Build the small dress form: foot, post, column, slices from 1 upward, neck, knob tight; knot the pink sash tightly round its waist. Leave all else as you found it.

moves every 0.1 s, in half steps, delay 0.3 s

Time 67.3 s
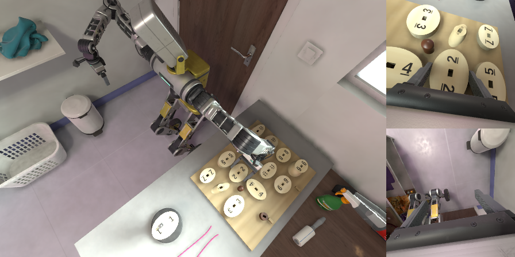C563 R384720437500600500434500575110e401659507 L580753310447571454434500575084e563661319

hold
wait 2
L500478500
L500450500
L498418499
L492398494
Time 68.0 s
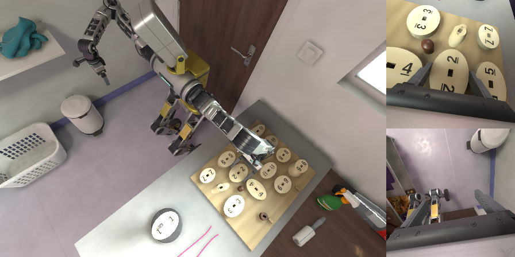C563 R384720437500600500434500575110e401659507 L580753310447571453434500575084e563661319

L471392478
L447396464499498502500
L430400453
L425404448500498500500
L425406448502498501500
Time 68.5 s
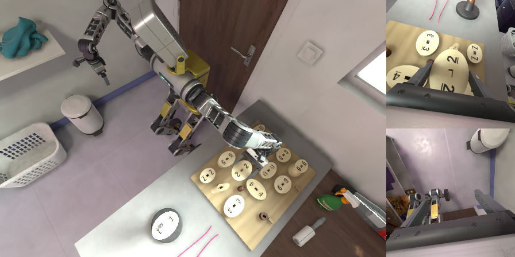C563 R384720437500600500434500575110e401659507 L576728307447571453434500575084e551648320

L425406448499498502500
L425406448499498502500
L425406448
L424406447500498500500
L424406447499496502500
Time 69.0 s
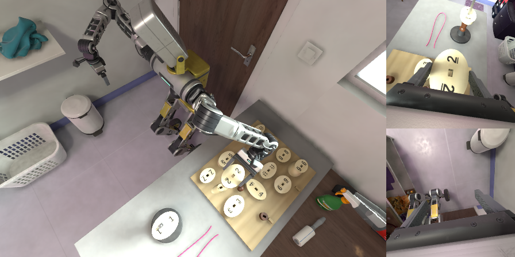C563 R384720437500600500434500575110e401659507 L554699292448571452432500573084e517633329

L425406448
L426406446497498501500
L426406446498498499500
L425406448500496500500
L425406448
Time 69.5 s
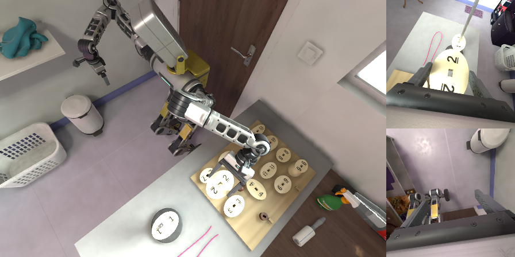C563 R384720437500600500434500575110e401659507 L535677279449571451430500572084e501631338

L424410447499498502500
L417422442499496502500
L409440436
L401474429497498501500
L402502427497498501500
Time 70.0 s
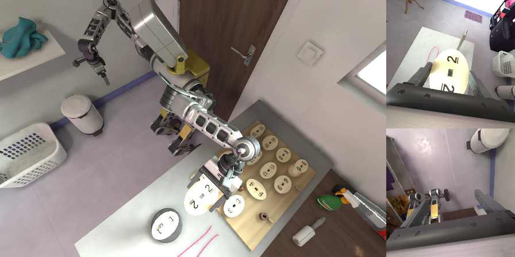C563 R384720437500600500434500575110e401659507 L515652265451571450429500570084e494631343

L417514439499498502500
L441514456
L472508476
L493504492
hold
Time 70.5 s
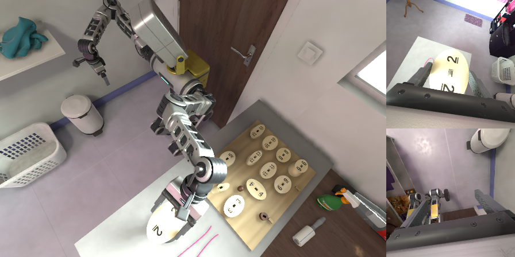C563 R384720437500600500434500575110e401659507 L489648247451571449428500569084e491638336

hold
L498506499500506500500
L494514499498514499500
L496522500
L497526501500504500500
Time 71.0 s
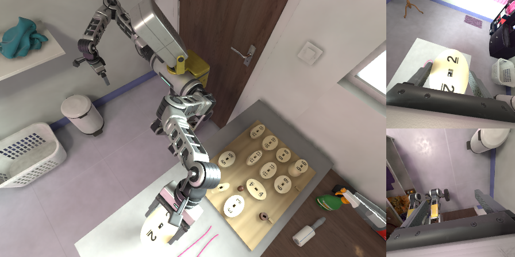C563 R384720437500600500434500575110e401659507 L488649246451571449428500569084e491638336

L499526502
L501524498
L501514498
hold
hold
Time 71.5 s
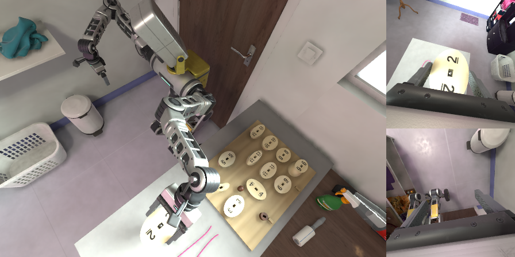C563 R384720437500600500434500575110e401659507 L487655246448571452432500573084e489640335

hold
hold
hold
L499498502
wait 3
L500524500
L500550500
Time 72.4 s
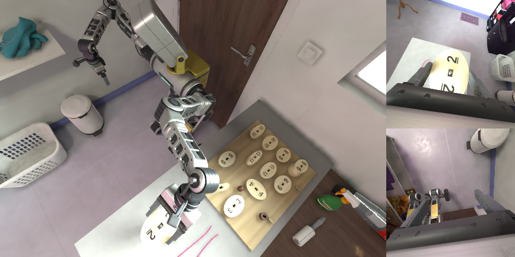C563 R384720437500600500434500575110e401659507 L487656246448571452432500573084e489640335

L498576499
L500590500
L500598500
L500600500
L500600500
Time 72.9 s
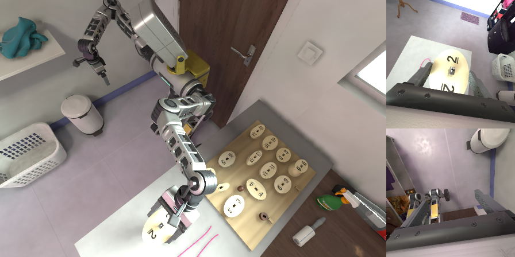C563 R384720437500600500434500575110e401659507 L487665246448570452432500573084e485643336

L500598500
L500598500
L500598500
L502594501
L502588501e495532488
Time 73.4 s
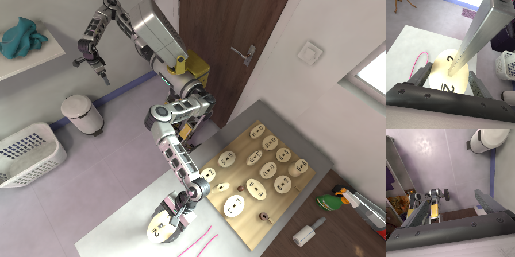C563 R384720437500600500434500575110e401659507 L486695246448571452432500574084e477656334

L500568500
L500544500
L500520500
L500506500
hold
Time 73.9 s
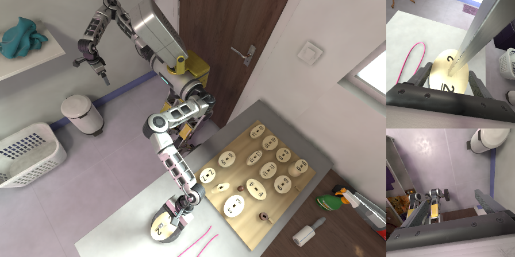C563 R384720437500600500434500575110e401659507 L487717246448571452432500573084e476664331

hold
L500500500500500500516
hold
hold
hold
